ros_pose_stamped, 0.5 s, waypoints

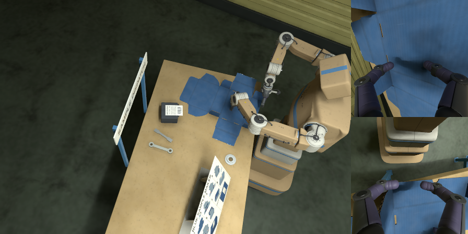R 272 -69 839, -20 21 -96, 6 98 20, 40, tips 0 -28 129, 0 28 130. L 465 -8 830, -1 -50 -87, 1 87 -50, 60, tips 0 36 139, 0 -40 141. Base. Camera 557 1094 2525, 13 -43 -89, -92 -38 6
right_pose: {position: {x: 0.2715, y: -0.0694, z: 0.8391}, orientation: {x: -0.018, y: -0.989, z: -0.104, w: 0.104}}
right_gripper: {position: 0.0396}
right_thumb: {thumb_x: 0.0000, thumb_y: -0.0282, thumb_z: 0.1295}
right_index: {index_x: 0.0000, index_y: 0.0280, index_z: 0.1303}
left_pose: {position: {x: 0.4654, y: -0.0076, z: 0.8297}, orientation: {x: -0.007, y: -0.966, z: 0.257, w: 0.002}}
left_gripper: {position: 0.0599}
left_thumb: {thumb_x: 0.0000, thumb_y: 0.0364, thumb_z: 0.1393}
left_index: {index_x: 0.0000, index_y: -0.0401, index_z: 0.1410}
base: {forward: 0.0000, left: 0.0000, turn_left: 0.000}

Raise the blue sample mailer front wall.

right_pose: {position: {x: 0.3065, y: -0.0705, z: 0.8675}, orientation: {x: -0.011, y: -0.992, z: -0.126, w: 0.028}}
right_gripper: {position: 0.0398}
right_thumb: {thumb_x: 0.0000, thumb_y: -0.0283, thumb_z: 0.1295}
right_index: {index_x: 0.0000, index_y: 0.0283, index_z: 0.1304}
left_pose: {position: {x: 0.4642, y: -0.0091, z: 0.8185}, orientation: {x: -0.007, y: -0.966, z: 0.258, w: 0.002}}
left_gripper: {position: 0.0684}
left_thumb: {thumb_x: 0.0000, thumb_y: 0.0456, thumb_z: 0.1420}
left_index: {index_x: 0.0000, index_y: -0.0396, index_z: 0.1409}
base: {forward: 0.0001, left: 0.0002, turn_left: 0.000}
